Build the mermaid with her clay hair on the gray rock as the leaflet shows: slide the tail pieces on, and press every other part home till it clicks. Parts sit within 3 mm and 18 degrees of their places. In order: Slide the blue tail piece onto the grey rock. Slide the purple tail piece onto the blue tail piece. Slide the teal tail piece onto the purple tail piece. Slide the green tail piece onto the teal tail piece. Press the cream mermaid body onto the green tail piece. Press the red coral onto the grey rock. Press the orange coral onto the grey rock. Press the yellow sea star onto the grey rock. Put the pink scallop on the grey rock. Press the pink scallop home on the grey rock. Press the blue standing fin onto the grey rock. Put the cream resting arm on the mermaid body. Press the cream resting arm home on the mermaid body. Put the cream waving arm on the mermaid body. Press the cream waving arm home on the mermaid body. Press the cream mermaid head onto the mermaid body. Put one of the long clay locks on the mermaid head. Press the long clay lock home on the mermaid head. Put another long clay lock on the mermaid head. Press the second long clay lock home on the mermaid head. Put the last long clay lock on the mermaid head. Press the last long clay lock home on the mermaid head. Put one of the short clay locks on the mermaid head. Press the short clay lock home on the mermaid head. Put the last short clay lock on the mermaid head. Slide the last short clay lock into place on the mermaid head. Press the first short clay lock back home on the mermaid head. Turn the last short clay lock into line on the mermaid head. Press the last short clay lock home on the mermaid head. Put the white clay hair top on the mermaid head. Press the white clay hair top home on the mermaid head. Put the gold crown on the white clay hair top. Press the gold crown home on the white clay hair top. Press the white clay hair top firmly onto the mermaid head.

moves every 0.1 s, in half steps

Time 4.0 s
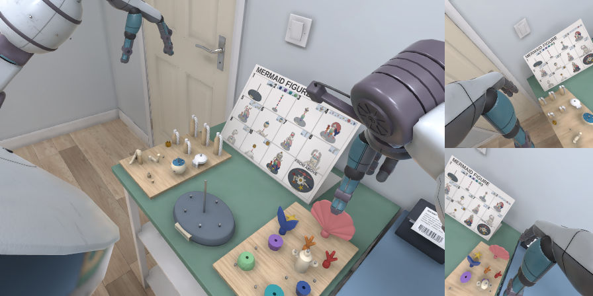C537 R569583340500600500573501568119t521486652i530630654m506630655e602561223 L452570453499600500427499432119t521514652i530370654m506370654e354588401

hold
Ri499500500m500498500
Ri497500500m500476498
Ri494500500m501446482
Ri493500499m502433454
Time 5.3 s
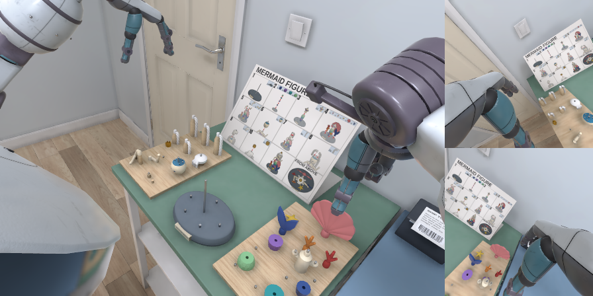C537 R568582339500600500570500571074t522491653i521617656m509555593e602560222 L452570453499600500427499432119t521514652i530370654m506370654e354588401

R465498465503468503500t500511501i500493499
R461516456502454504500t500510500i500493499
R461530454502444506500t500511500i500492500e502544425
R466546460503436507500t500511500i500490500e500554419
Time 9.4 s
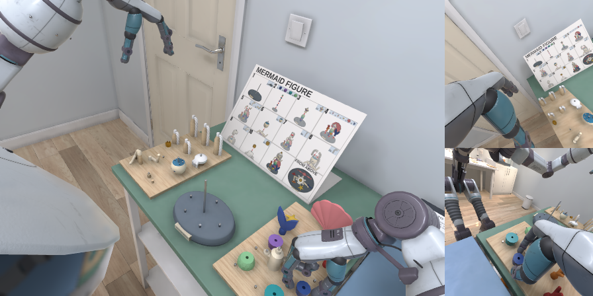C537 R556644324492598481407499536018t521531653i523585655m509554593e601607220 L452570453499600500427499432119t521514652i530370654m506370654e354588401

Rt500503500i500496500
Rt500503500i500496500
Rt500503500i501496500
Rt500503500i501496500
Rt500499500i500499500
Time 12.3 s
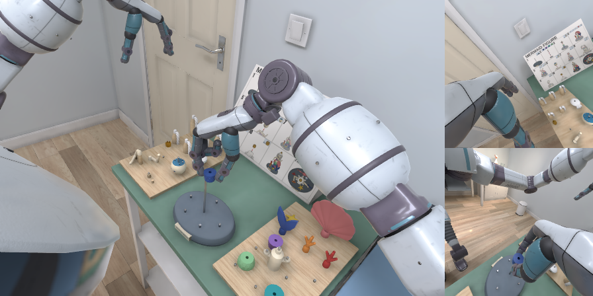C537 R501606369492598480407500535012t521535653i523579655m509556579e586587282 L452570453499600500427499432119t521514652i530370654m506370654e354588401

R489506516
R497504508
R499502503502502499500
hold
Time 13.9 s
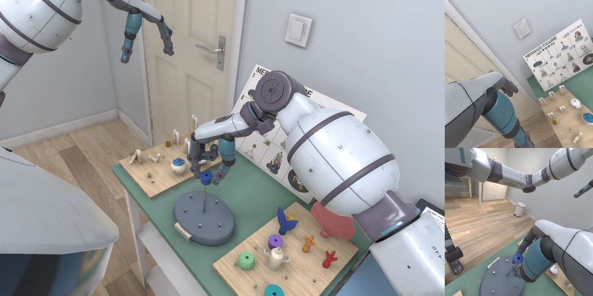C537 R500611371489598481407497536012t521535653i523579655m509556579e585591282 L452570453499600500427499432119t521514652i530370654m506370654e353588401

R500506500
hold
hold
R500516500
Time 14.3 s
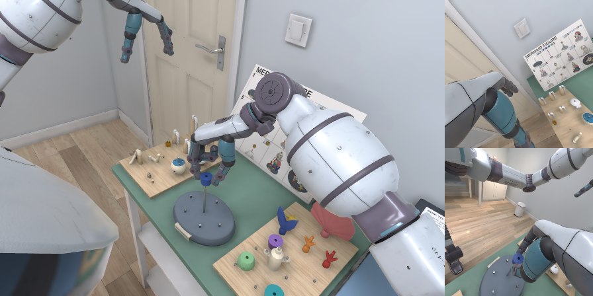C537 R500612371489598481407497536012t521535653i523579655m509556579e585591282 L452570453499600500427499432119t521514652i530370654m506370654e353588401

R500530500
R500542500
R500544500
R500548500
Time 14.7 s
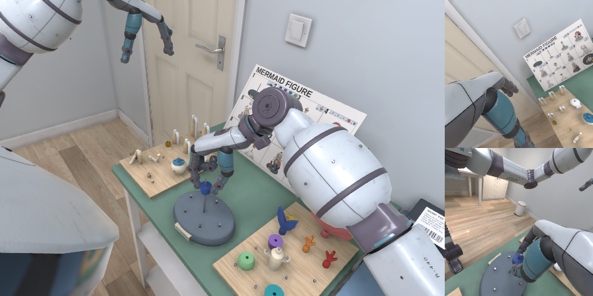C537 R500621371489598481407497536012t521535653i523579655m509556579e585596281 L452570453499600500427499432119t521514652i530370654m506370654e353588401

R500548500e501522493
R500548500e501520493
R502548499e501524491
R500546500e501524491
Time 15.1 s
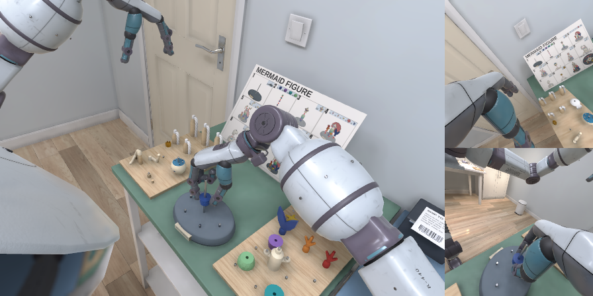C537 R500631371489598481407497536012t522535653i523579655m509556579e585601280 L452570453499600500427499432119t521514652i530370654m506370654e354588401

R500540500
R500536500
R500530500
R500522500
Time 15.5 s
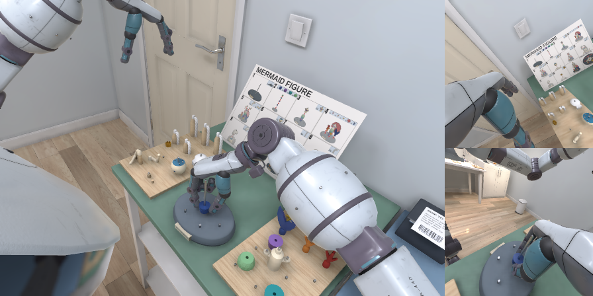C537 R500638371489598481407497536012t522535653i523579655m509556579e585605279 L452570453499600500427499432119t521514652i530370654m506370654e354588401

R500512500
R500506500
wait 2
R500500500t501505499i501495498
Rt501500500i500499500
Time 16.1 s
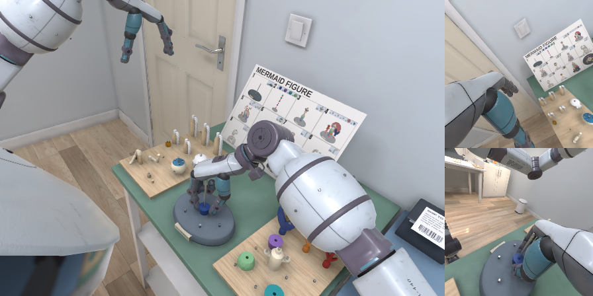C537 R500639371489598481407497536012t522535653i523579655m509556579e585606279 L452570453499600500427499432119t521514652i530370654m506370654e354588401

R500498500t500499500i500501500
R500496500
R503488503t500499500i500501500
R506480508t500499500
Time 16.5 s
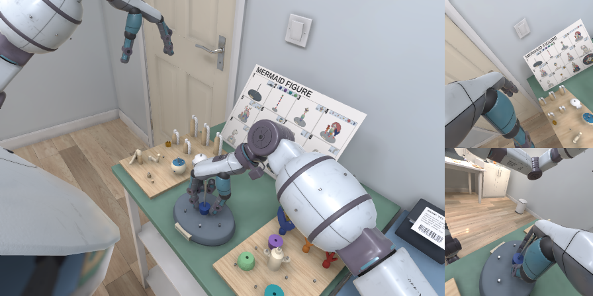C537 R500638371489598481407497536015t522534653i523581655m509556579e585606279 L452570453499600500427499432119t521514652i530370654m506370654e354588401

R513464516t499495500i499505500m500500501
R520448522500504500500t500492500i499510499m500499506e502464510
R530428524500506500500t500489500i499513499m500498509e504452509
R537416519500508500500i499509499m500498509e507448506
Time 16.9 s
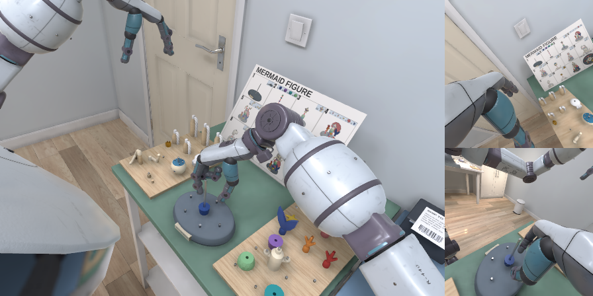C537 R504628375489598482408497538026t522526653i522590655m509555584e585599281 L452570453499600500427499432119t521514652i530370654m506370654e354588401

R548412505499510498500t500496500i500504500m500500507e515448489
R558422488501512497500m500500505e524456470
R570452465501512497500i500499500e535474444
R577490447499512498500e539500424
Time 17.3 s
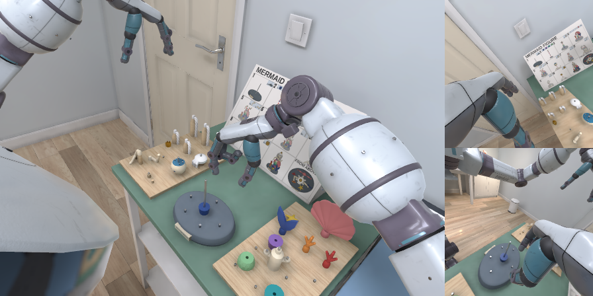C537 R516612374489598483411498546032t521522653i522595655m509554592e589590275 L452570453499600500427499432119t521514652i530370654m506370654e354588401

R578524438498512501500e540520411
R574548440498510501500e536528411
R568564445499510498500e529532416
R562570452499510498500e522534421
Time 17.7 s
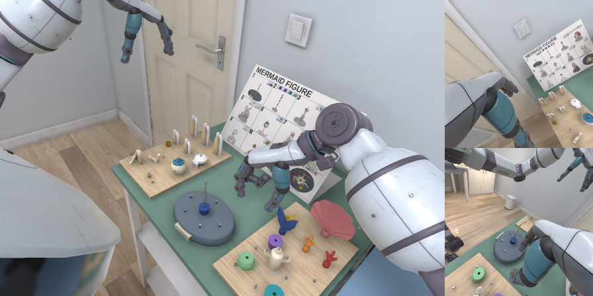C537 R531621361488598484415498553031t521522653i522594654m509554592e597596256 L452570452499600500427499432119t521514652i530370654m506370654e354589401

R559570459497508499500e516534430
R556570467497506499500e510532441
R544560477499504498500e505526456
R532550484500502500500e504520468
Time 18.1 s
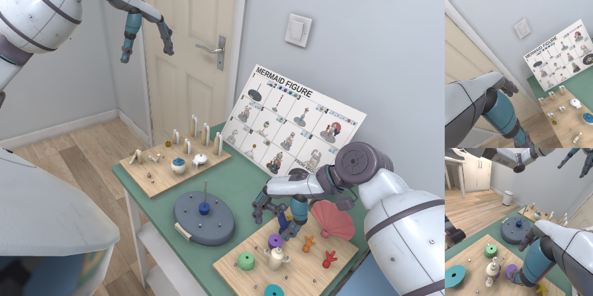C537 R542635354487598484418499557031t521522653i522594654m509554592e599602244 L452570452499600500427499432119t521514652i530370654m506370654e353588401

R519532489e502514480
R509520492
R505508496
hold
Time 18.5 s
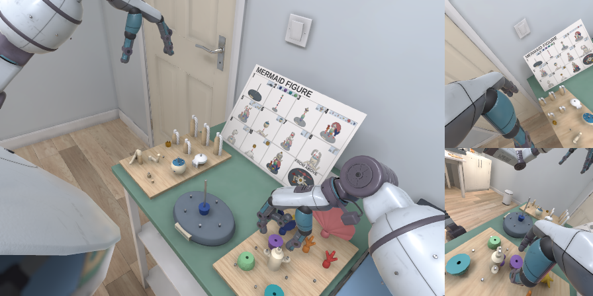C537 R545640352487598484418499557031t521522653i522594654m509554592e599604241 L452570453499600500427499432119t521514652i530370654m506370654e354588401

hold
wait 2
R499508498
R499514498
R499520498
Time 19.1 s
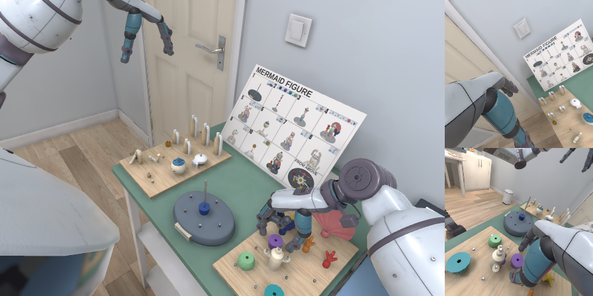C537 R545642352487598484418499557031t521522653i522594654m509554592e599605240 L452570453499600500427499432119t521514652i530370654m506370654e354589401

R500518500
hold
hold
R498500501
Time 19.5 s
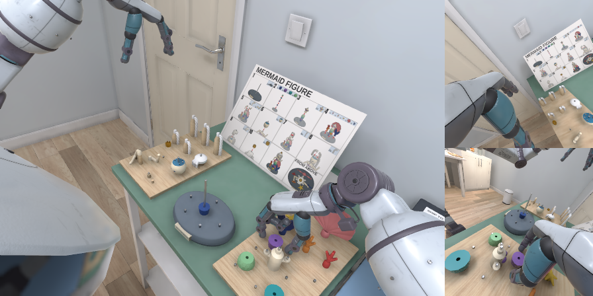C537 R545644352487598484418499557031t521522653i522594654m509554592e599607240 L452570453499600500427499432119t521514652i530370654m506370654e354589401

hold
R500500500
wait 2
R502500499
hold
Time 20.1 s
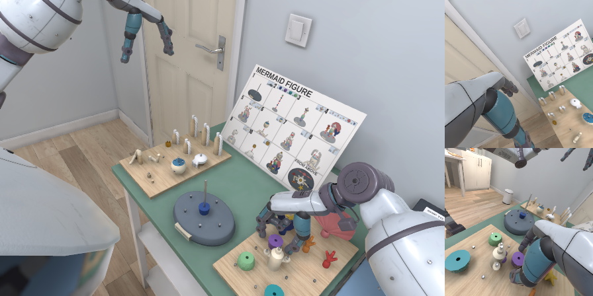C537 R545644352487598484418499557031t521522653i522594654m509554592e599607240 L452570453499600500427499432119t521514652i530370654m506370654e354588401

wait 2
Rt500503500i500497500
Rt500505500i500496500
Ri500496500
Rt500504500i501496500
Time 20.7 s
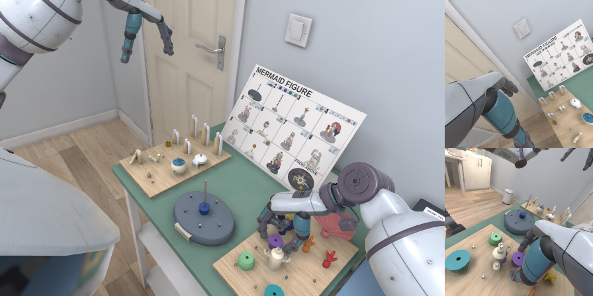C537 R545644352487598484418499557025t522526653i522590654m509554592e599607240 L452570453499600500427499432119t521514652i530370654m506370654e354588401

Rt500503500i501496500
Rt500503500
Rt500504500i500497500
Rt500504500i500497500
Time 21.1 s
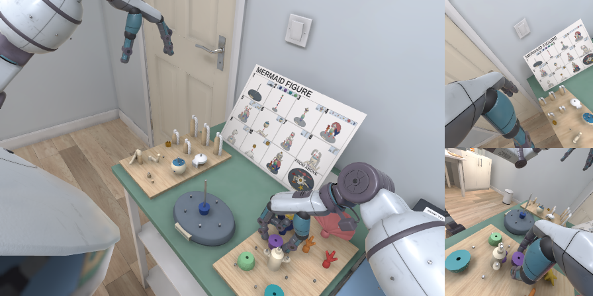C537 R545644352487598484418499557020t522530653i523586654m509554592e599607240 L452570453499600500427499432119t521514652i530370654m506370654e354588401

Rt500504500i500497500
Rt499504500i500497500
Rt500499500i500501500
Rt500503499i500497499
Rt501507498i501493498m500500497
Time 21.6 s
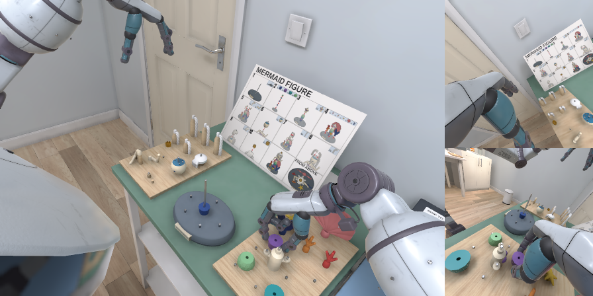C537 R545644352487598484418499557017t522532653i523584654m509554592e599607240 L452570453499600500427499432119t521514652i530370654m506370654e354588401

Rt501510498i501490498m500499496
R500492500
R500480500m500500496
R491468504t500509498m500500496
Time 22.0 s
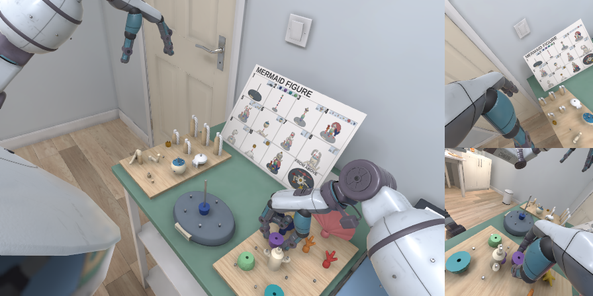C537 R545641352487598484418499557015t522533653i523583654m509553587e599606240 L452570453499600500427499432119t521514652i530370654m506370654e354589401

R476460510m500500496
R461448517m500500496e499470529
R450434521
R444426522m500500496
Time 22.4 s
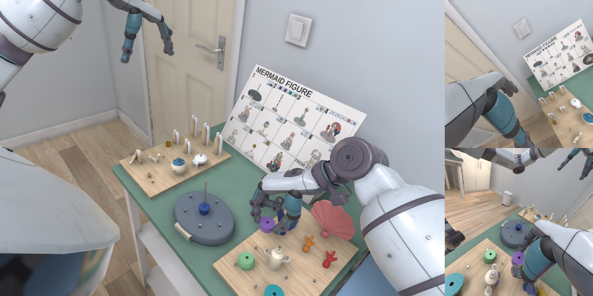C537 R537629355487598484418499557015t521533653i523583654m509554583e599600246 L452570453499600500427499432119t521514652i530370654m506370654e354588401

R440426522
R439426524m500501497e493458549
R437428525
R432434525500502500500
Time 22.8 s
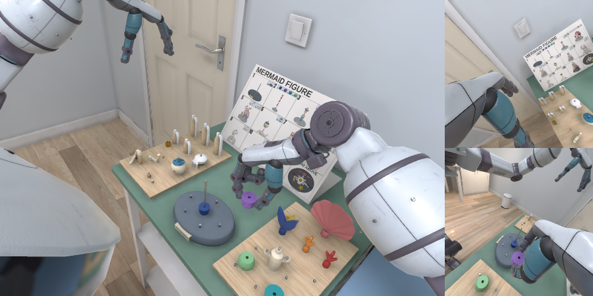C537 R524614360488598484418499557015t521533653i523583654m509554579e597592256 L452570453499600500427499432119t521514652i530370654m506370654e354589401

R425438528m500502499
R422452531
R421472534e474476561
R429490533e476484552
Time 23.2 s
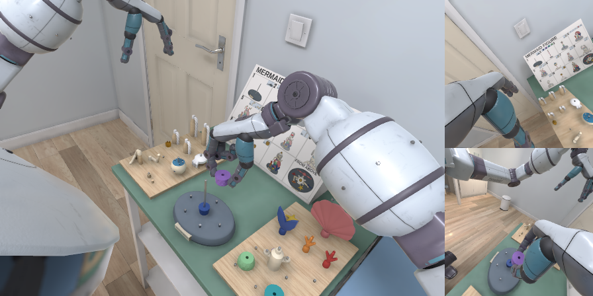C537 R508606367488598483418500558016t521533653i523583654m509556578e593586269 L452570453499600500427499432119t521514652i530370654m506370654e354589401

R443504529e479494542
R461510521
R477508512
R490504507
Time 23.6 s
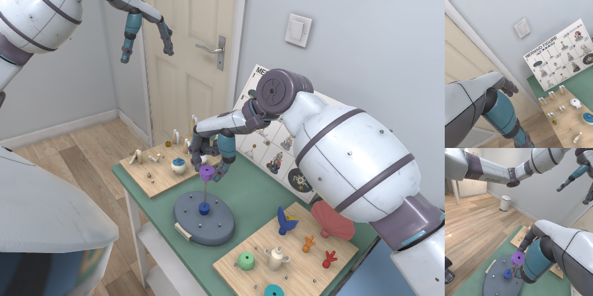C537 R500607371488598483418499558016t521533653i523583654m509556578e589585276 L452570453499600500427499432119t521514652i530370654m506370654e354588401

R495502504
R496500502
hold
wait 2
R502502499
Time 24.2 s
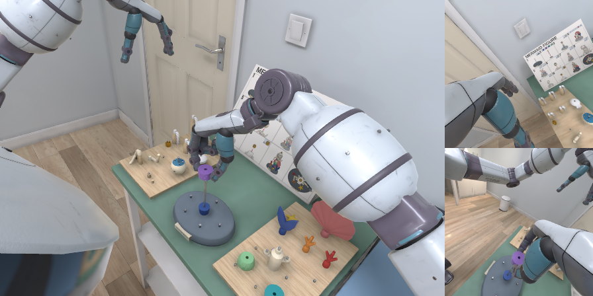C537 R500607371487598484418499558016t521533653i523583654m509556578e589586277 L452570453499600500427499432119t521514652i530370654m506370654e353588401

R504508498
R504510498
R503510497
R501510497
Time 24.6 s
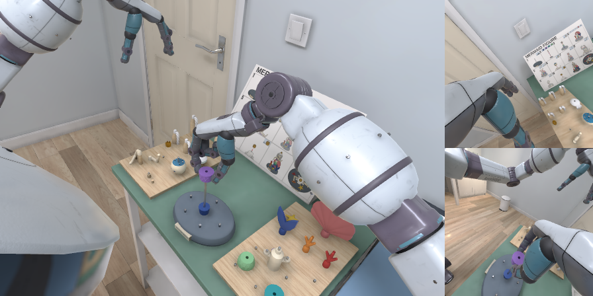C537 R500609371487598484418499558016t521533653i523583654m509556578e589587276 L452570453499600500427499432119t521514652i530370654m506370654e353588401

R500510500
R498508501
R500508500
R500510500
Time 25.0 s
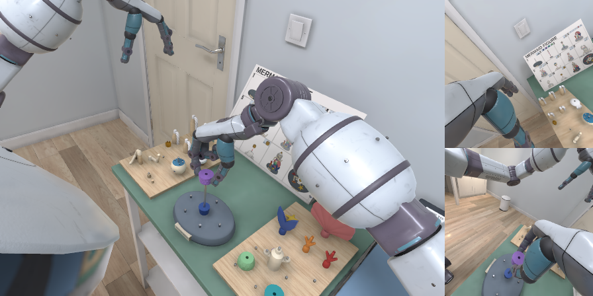C537 R500611371487598484418499558016t521533653i523583654m509556578e589588276 L452570453499600500427499432119t521514652i530370654m506370654e353588401

R500510500
R500508500
hold
hold
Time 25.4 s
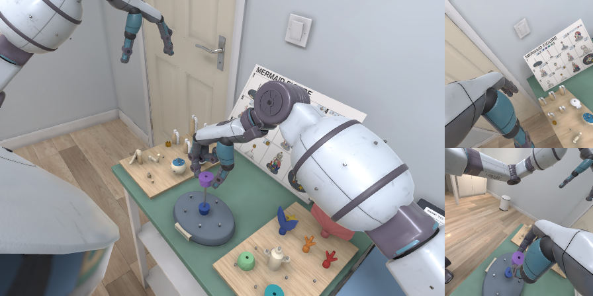C537 R500612371487598484418499558016t521533653i523583654m509556578e589589276 L452570453499600500427499432119t521514652i530370654m506370654e353588401

hold
R500514500
R500528500
R500540500e503516492
R500542500
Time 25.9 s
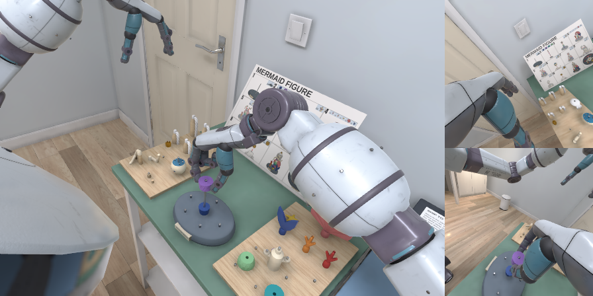C537 R500617371487598484418499558016t521533653i523583654m509556578e589591275 L452570453499600500427499432119t521514652i530370654m506370654e353588401

R500544500
R500546500
R502544499502500499500
R500542500
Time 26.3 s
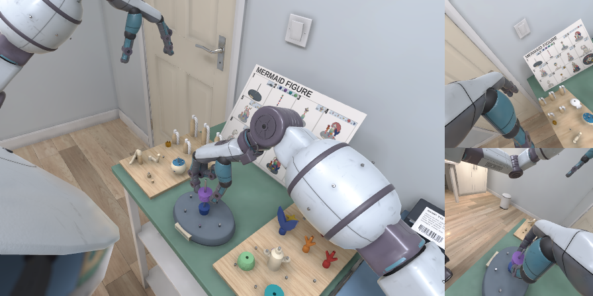C537 R500627371488598484418499558016t521533653i523583654m509556578e589597274 L452570453499600500427499432119t521514652i530370654m506370654e354588401

R501536502
R500530500e500510496
R500522500
R500514500
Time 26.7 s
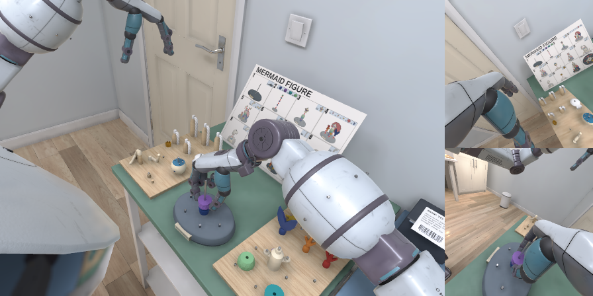C537 R500633371488598484418499558016t521534653i523583654m509556578e589600273 L452570453499600500427499432119t521514652i530370654m506370654e354588401

R500508500
hold
hold
R500500500t501504499i501496499
R500498500t500501500i500499500
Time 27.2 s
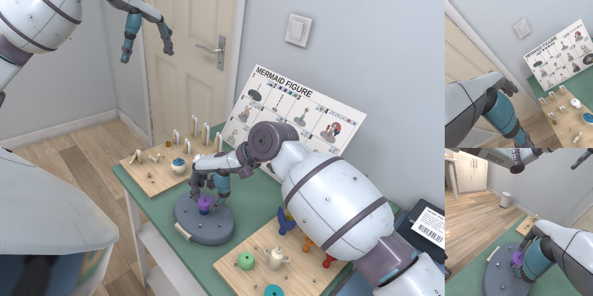C537 R500634371488598484418499558017t522533653i523584654m509556578e589600273 L452570453499600500427499432119t521514652i530370654m506370654e353588401

Rt500499500i500501500
R501496502
R503488503t500499500i500501500
R508480508498498501500t500499500i500501500
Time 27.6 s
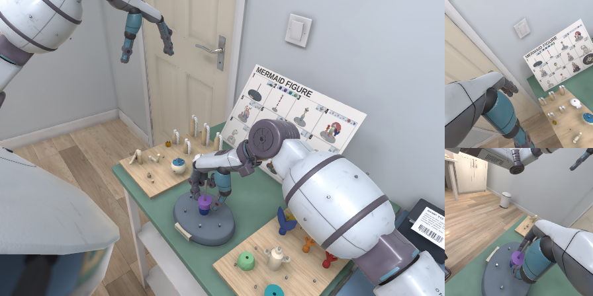C537 R501632371488598484418499558019t521532653i523586654m509556578e589600273 L452570453499600500427499432119t521514652i530370654m506370654e353588401

R519468518498496501500t500494500i499505500m500500501
R533458525496494502500t500490500i499510500m500499506
R549442518496488502500t500489500i499511500m500500507
R559432501494484502500i499506500m500500507e502464506
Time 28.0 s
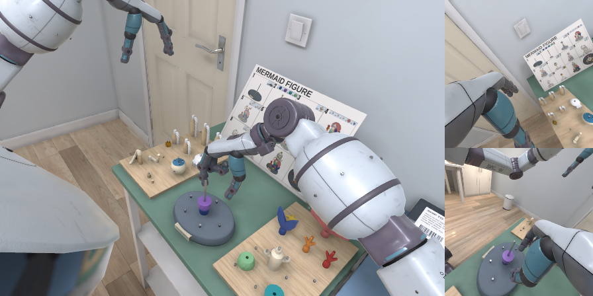C537 R509622375487597481415499552033t521522653i522596654m509556584e588596276 L452570453499600500427499432119t521514652i530370654m506370654e354588401

R566434472493482503500m499500507e513462486
R568448445491480504500m499499506
R566468426491478504500m500499505
R562488417490476502500m500500502
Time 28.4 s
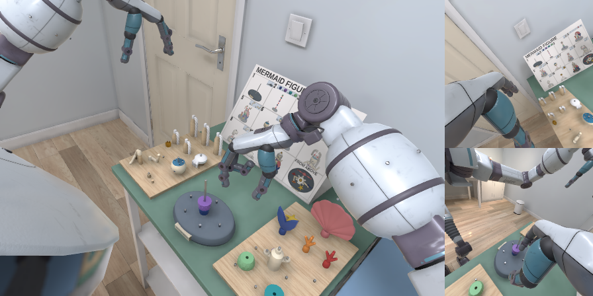C537 R522613363488596475408498539036t521520653i521596654m509555591e592592270 L452570452499600500427499432119t521514652i530370654m506370654e353588401

R558508412487476501500m500500502e523508447
R553522412487476501500e522510445
R549534411487476501500e519518444
R544544411487476501500e517524445
